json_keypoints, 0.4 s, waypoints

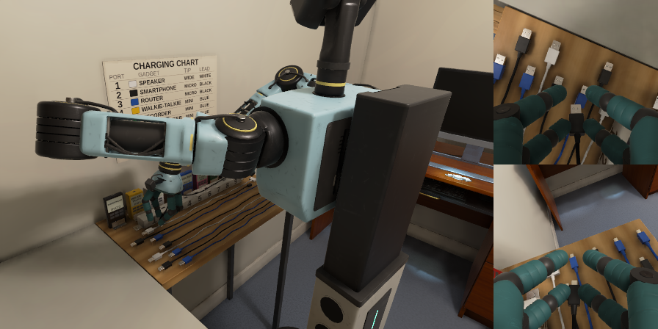R 420 -142 101, 4 -78 -62, -97 12 -22, 13, tips 19 -14 131, 19 14 131, -19 10 129, -19 -13 130. L 349 269 87, -2 28 -96, 87 47 12, 17, tips 19 17 131, 19 -16 131, -19 -12 130, -19 15 131. Base. Camera -322 557 579, 68 -60 -42, -65 -76 5
{"right": {"points": [414.9, -47.4, 174.7, 435.6, -143.6, 104.1, 404.1, -139.6, 96.9], "thumb": [18.6, -14.4, 131.2], "index": [18.6, 14.3, 130.9], "middle": [-18.6, 9.7, 129.0], "ring": [-18.6, -13.1, 129.8]}, "left": {"points": [351.4, 235.4, 202.5, 365.0, 277.7, 89.5, 333.1, 260.4, 85.1], "thumb": [18.6, 16.6, 131.1], "index": [18.6, -16.2, 131.3], "middle": [-18.6, -12.0, 130.1], "ring": [-18.6, 15.1, 131.1]}, "base": [0.0, 0.0, 0.000]}

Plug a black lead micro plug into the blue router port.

{"right": {"points": [401.8, -68.4, 116.7, 432.2, -172.9, 63.7, 399.9, -176.4, 62.1], "thumb": [18.6, -14.6, 131.2], "index": [18.6, 14.2, 131.4], "middle": [-18.6, -4.9, 121.4], "ring": [-18.6, 3.2, 122.7]}, "left": {"points": [351.4, 228.1, 177.6, 363.4, 276.8, 67.1, 328.2, 266.6, 64.9], "thumb": [18.6, 15.9, 131.2], "index": [18.6, -16.5, 131.4], "middle": [-18.6, 0.2, 124.5], "ring": [-18.6, 2.0, 125.9]}, "base": [0.0, -0.1, 0.000]}
